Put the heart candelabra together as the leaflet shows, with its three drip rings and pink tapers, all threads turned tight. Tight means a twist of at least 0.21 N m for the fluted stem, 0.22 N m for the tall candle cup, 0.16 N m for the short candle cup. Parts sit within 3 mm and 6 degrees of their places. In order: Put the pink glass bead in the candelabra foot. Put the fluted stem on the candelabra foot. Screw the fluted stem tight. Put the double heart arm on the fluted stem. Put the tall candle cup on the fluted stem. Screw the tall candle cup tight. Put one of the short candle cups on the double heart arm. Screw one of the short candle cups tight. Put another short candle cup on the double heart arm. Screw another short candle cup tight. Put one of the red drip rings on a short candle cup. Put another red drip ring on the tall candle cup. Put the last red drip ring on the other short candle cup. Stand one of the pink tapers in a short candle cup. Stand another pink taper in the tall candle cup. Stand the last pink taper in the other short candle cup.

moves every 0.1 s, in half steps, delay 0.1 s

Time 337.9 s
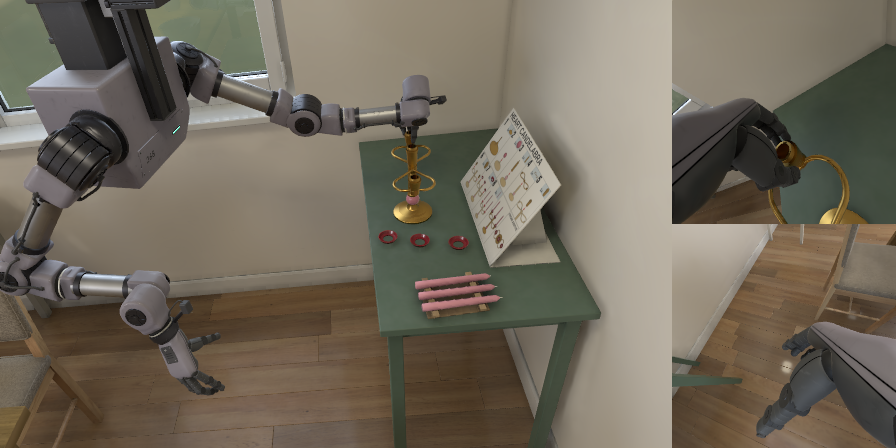C538 R405740436548576544505548413096t515488623i526605624m505606625r484606622l460602603e302681463 L538704615500600500520500402037t515480624i523429626m505427625r489460566l473462559e462661579

L500500500500514500500t500496500i500502499m500505500
L500500500500520500500t500501500m500505500
L500500500500532500500t500498500i500505499m500501500
L499500498500546500500t500493499i499507499m500502499r500500499l500500499
L499502498498568501500t500490498i499507499m500503498r500500497l500500497
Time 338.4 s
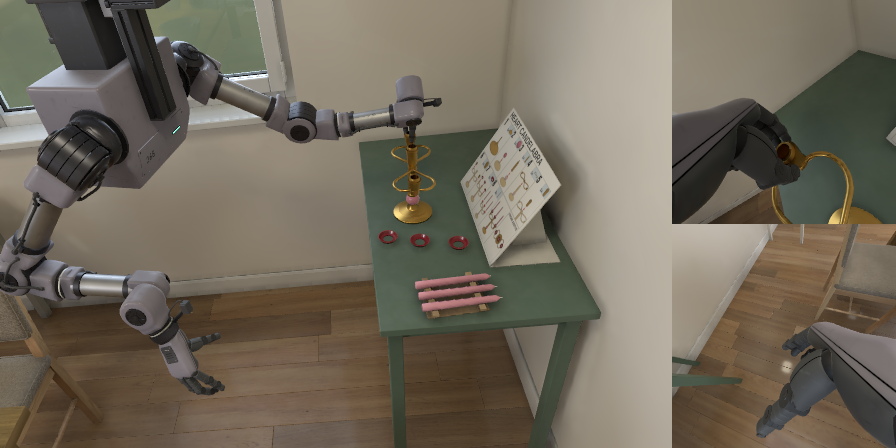C538 R405740436548576545505548413096t515488623i526605624m505606625r484606622l460602603e302681463 L537704615500600500499500400032t515478625i522431626m505431626r489460566l473462559e458667580

L500502500498586501500
L500502500499596498500t500491498i499508499r500500497l500500498
L500500500499594498500t500490498i499509498m500504499r500500497l500500498
L500500500500596500500t501488498l500500498
L500502500500598500500r500500497l500500498
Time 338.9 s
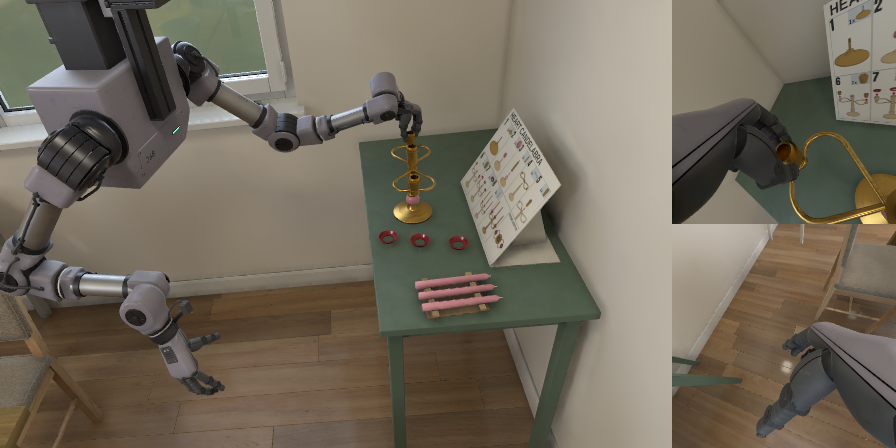C538 R405740436548575545505548413096t515488623i526605624m505606625r484606622l460602603e302681463 L538704615500600500427500432030t515477624i522432626m505432625r489460561l473462555e443680593

L500502500497596499500l500499498
L498500501497598499500t501488497r500499497l500499498
L498500501498598501500
L500502500498596501500
L500500500497594502500r500499499l500499499
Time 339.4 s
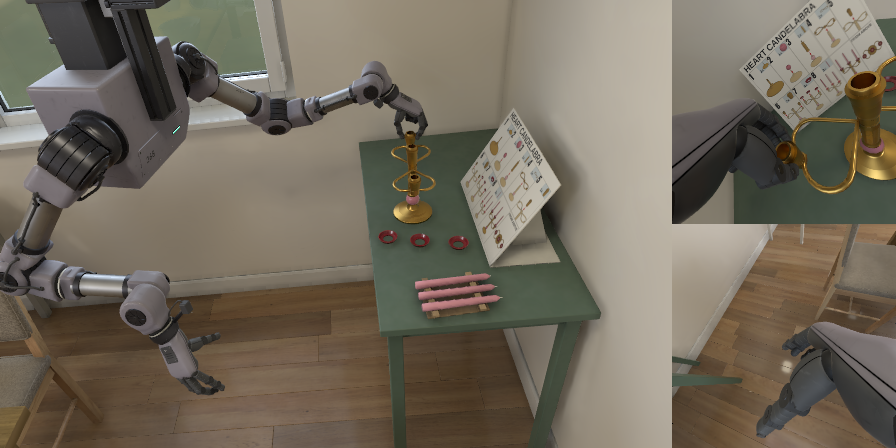C538 R405740436548575545505549413096t515488623i526605624m505606625r484606622l460602603e302681463 L538704615500600502401500515030t515477624i522432626m505432625r488459557l473461552e435677614

L498500501497596502500
L499500503498598501500
L499500503498588501500r500499499l500499499
L500500500498558501500
L500500500498522501500
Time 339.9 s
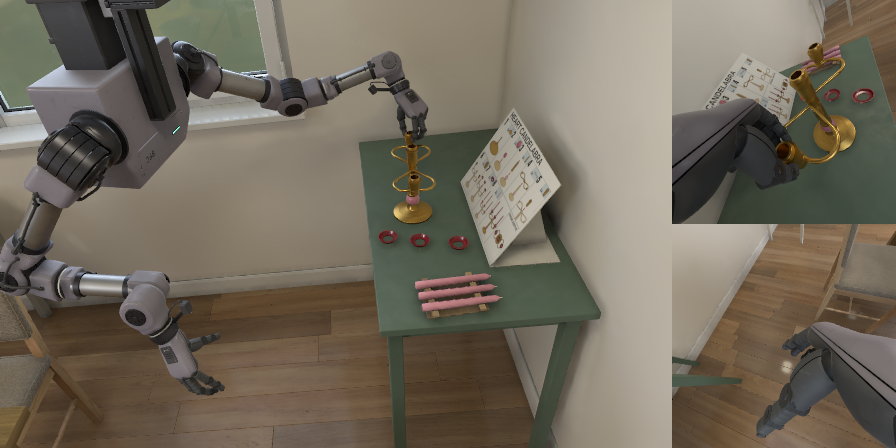C538 R405740436548575544505548413096t515488623i526605624m505606625r484606622l460602603e302681463 L538704615500600500445500583030t515477624i522432626m505432625r488458556l472460551e448663615

hold
Lt500492499i499507499m500502499
Lt500494499i500505499
L500500500500498500500t500498500i500502500m500501500
L498500501500494500500t500500499i500499500m500499500
L498500501500486500500t500500499
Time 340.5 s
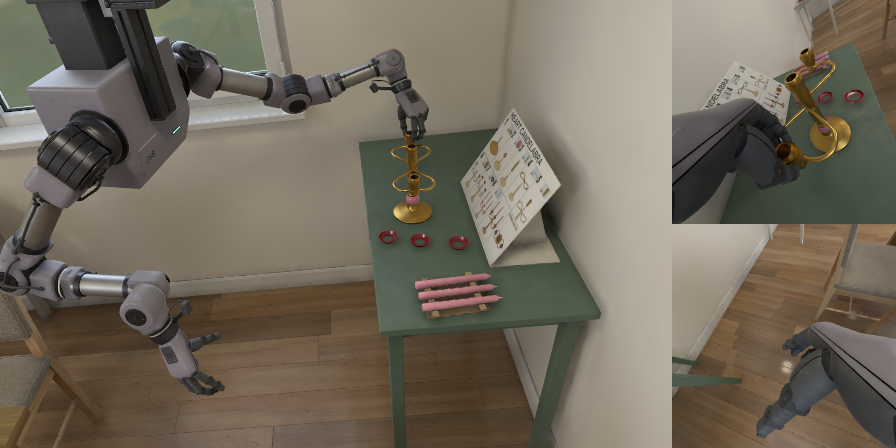C538 R405740436548576544505548413096t515488623i526605624m505606625r484606622l460602603e302681463 L538704615500600500448500586031t515478624i522432626m505432625r488457556l472460551e451660613

L500500500500476500500i500499500m500499500
L500500500501446502500t500501501i500499500m500499500
L498500501501416502500t500503501i500497500m500497500
L497502499500404500500t500504500i501494499m500495500r500501503l500501502
L499502498501400497500t500502500r500502506l500501504
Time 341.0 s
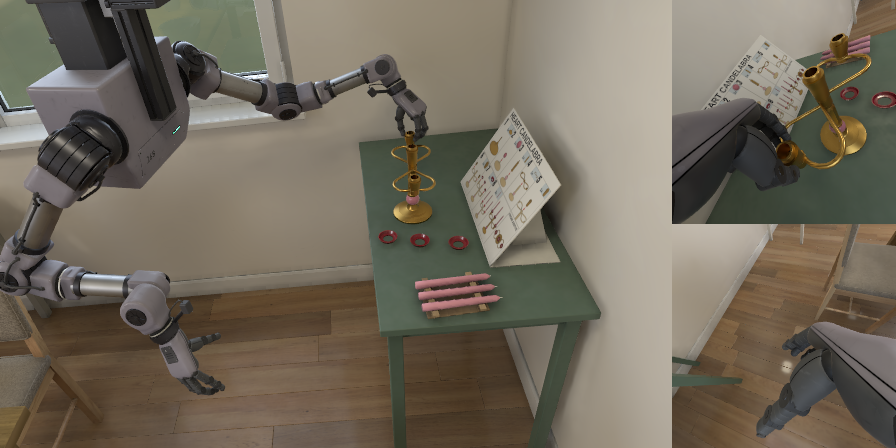C538 R405740436548576545505548413096t515488623i526605624m505606625r484606622l460602603e302681463 L537704615499600500419499559036t515480625i523429626m505430625r488457556l472460551e441668618

L502500496501400497500i500498500r500503507l500501504
L502500499499398498500t500499500r500501506l500501505
L502500499500398500500i500501500r500500504l500501504
L502500499503398501500l500501504
L502502499503400501500l500501502
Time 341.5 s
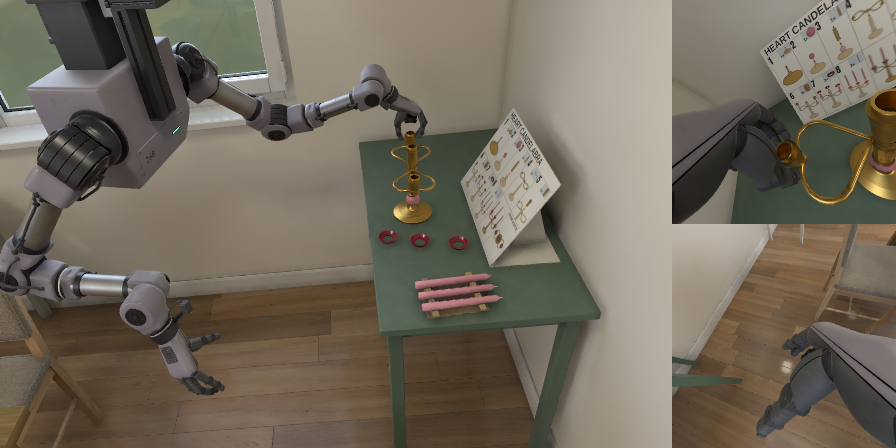C538 R405740436548576544505548413096t515488623i526605624m505606625r484606622l460602603e302681463 L537704615500600499404500470042t515482624i523425626m505426625r489460564l473462557e436680607

L499502498501402502500r500500501
L499500498502398503500
L502500499502398503500
L502500496502398503500
L501498497502404503500
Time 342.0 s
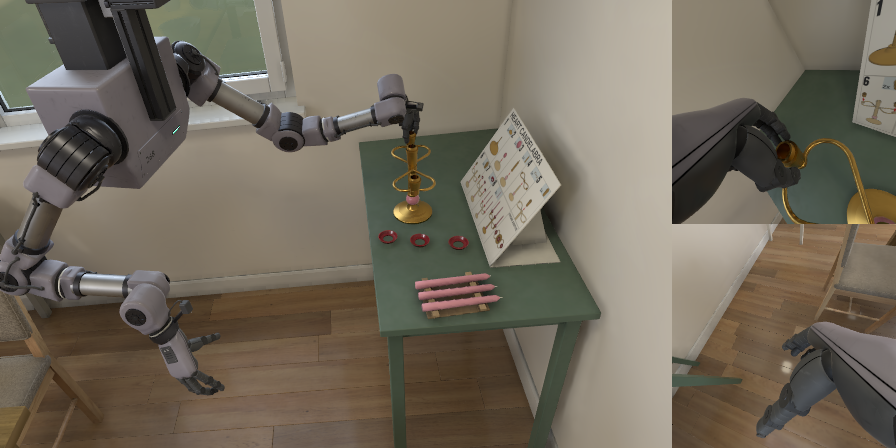C538 R405740436548576544505548413096t515488623i526605624m505606625r484606622l460602603e302681463 L538704615501600499465499406041t515481624i523425625m505425625r489460566l473462559e449676586

L499496498501442502500
L497498499501478502500
hold
hold
L502500499500502500500t500498500i500502500m500502500
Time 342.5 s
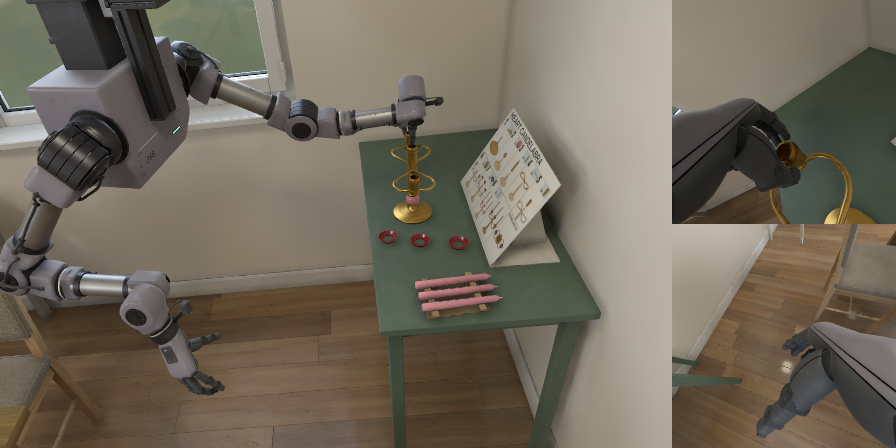C538 R405740436548576544505548413096t515488623i526605624m505606625r484606622l460602603e302681463 L537704615500600500511500401041t515481624i523425625m505425625r489460566l473462559e459665580

L502500499500504500500t500495500i500505500m500505500
L500500500501506502500m500505500
L500500500500506500500t500496500i500505500m500505500
L500500500500506500500t500501500i500505500m500505500
L500500500500508500500t500495499i500503499m500503499
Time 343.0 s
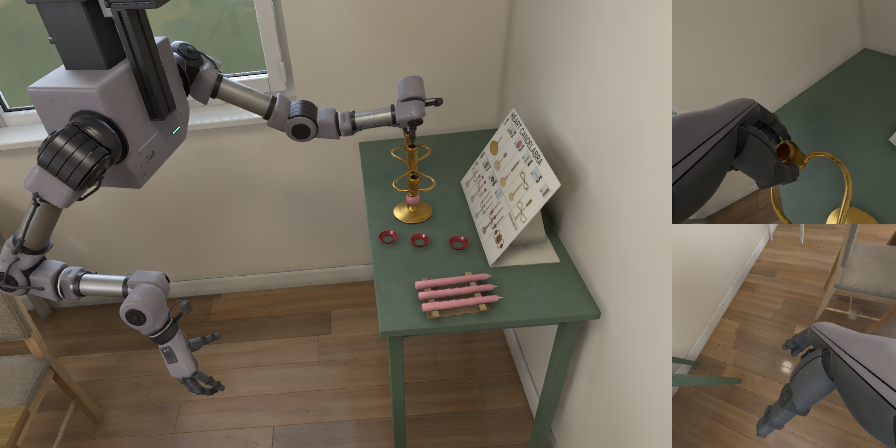C538 R405740436548576544505548413096t515488623i526605624m505606625r484606622l460602603e302681463 L538704615500600500507500400033t515477624i523430626m505430626r489460566l473462559e458666580

L502500499500512500500t502480495i499509498m500508497r500500498l500500498
L501500497500518500500t503467488i499515495m500514494r500500497
L500500500500526500500t504465486i499518494m500516493l500500497
L501500502500530500500t502474491i499515496m500513495r500500497
L501500502500532500500t502477493i499513496m500511495r500500497l500500498
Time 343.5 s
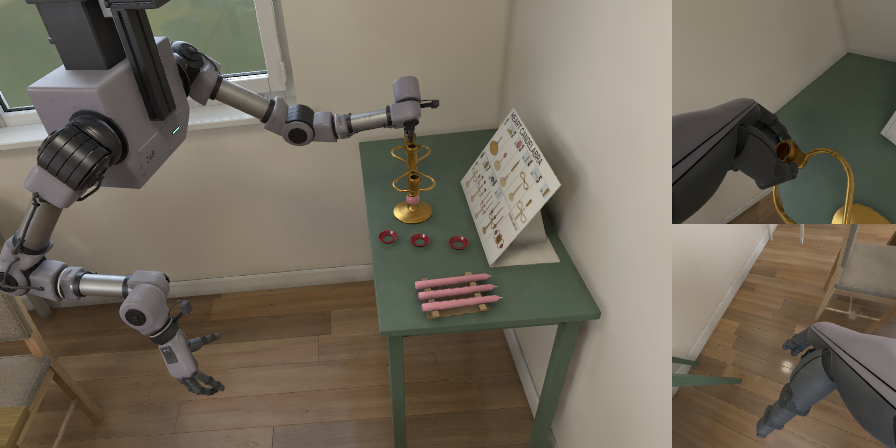C538 R405740436548576544505548413096t515488623i526605624m505606625r484606622l460602603e302681463 L537704615500600500493500400028t515474624i522431625m505432625r489460563l473462557e455670581

L500500500500532500500m500511496l500500498
L502500499499534498500t503475492i499513496r500500497l500500498
L502498499499534498500t502477493l500499498
L500500500500532500500i499512497r500499497l500499498
L502500499500532500500l500499498
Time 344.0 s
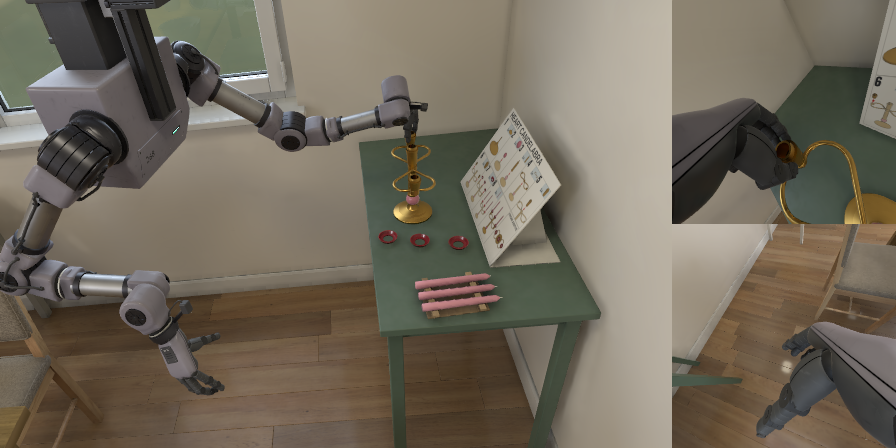C538 R405740436548576545505548413096t515488623i526605624m505606625r484606622l460602603e302681463 L537704615500600500463500407029t515475624i522431625m505432625r489460559l473462554e449676586

L502498499500532500500r500499498l500499498
L500500500500534500500r500499499
L502500499498532501500i499513497r500499499l500499499
L502498499497534499500r500499499
L502500499499534498500t503474491i499515496m500512495
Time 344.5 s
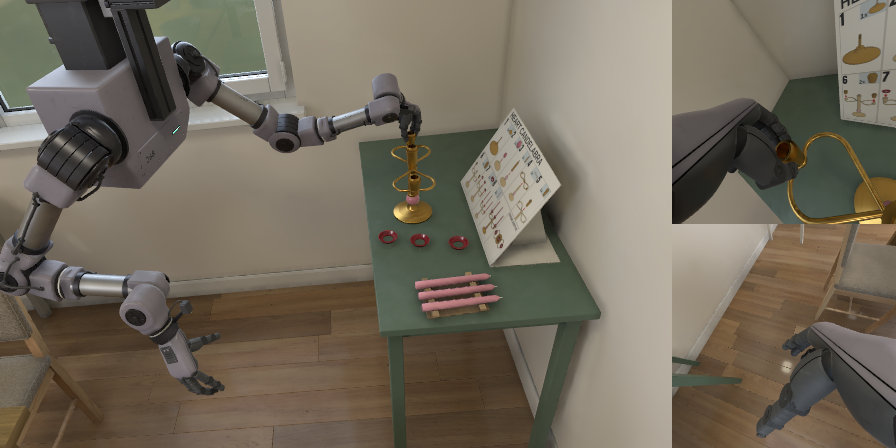C538 R405740436548576545505548413096t515488623i526605624m505606625r484606622l460602603e302681463 L537704615499600501437500422029t515475624i522431625m505432625r488458556l472461551e444680592

L502500499500534500500t503470489i499517495m500514494
L502500499500532500500t502467487i499518494m500515493
L502498499499532498500m500515494
L502498499497524499500
L502498499498516501500
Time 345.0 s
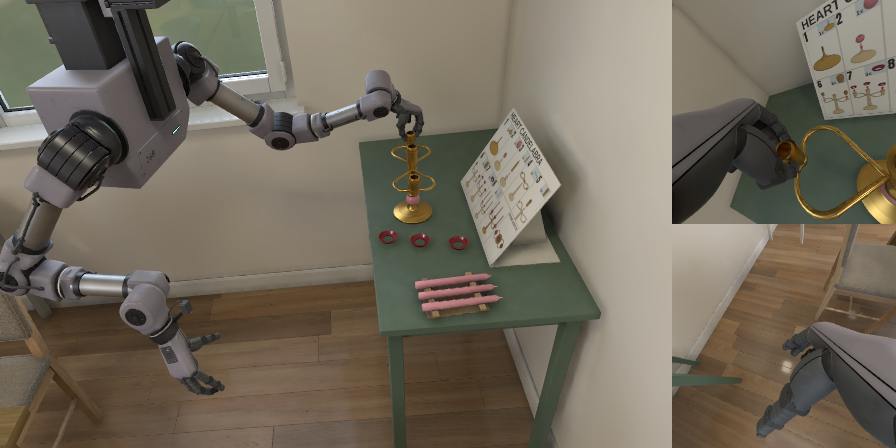C538 R405740436548576545505548413096t515488623i526605624m505606625r484606622l460602603e302681463 L537704615500600501417500445028t517474624i522431625m505433624r488457556l472460551e439682599

L502498496500512500500
L502498496500512500500
L500500500500498500500
hold
Lt499468488i499520494
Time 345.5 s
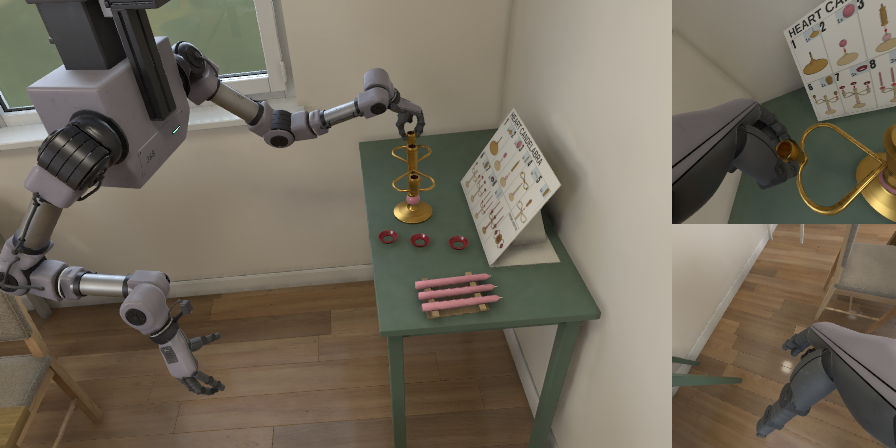C538 R405740436548575545505548413096t515488623i526605624m505606625r484606622l460602603e302681463 L537704615500600500413500451028t517474624i523430625m505433625r488457556l472460551e438681601

hold
hold
L499500498498508501500
L499500498500516500500
L499500498500520500500
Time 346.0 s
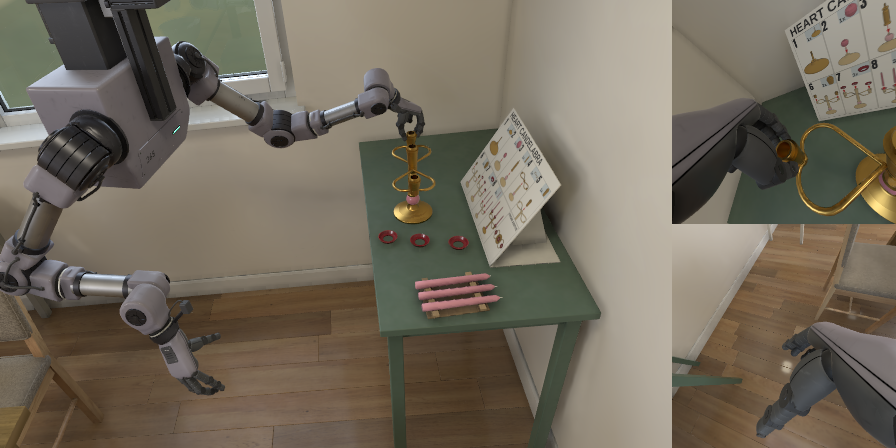C538 R405740436548575545505548413096t515488623i526605624m505606625r484606622l460602603e302681463 L537704615500600500412500453028t516474624i523430625m505433625r488457556l472460551e438681601

L499500498500518500500
L499500498498514501500
L499500498498512501500
L499500498500498500500
hold
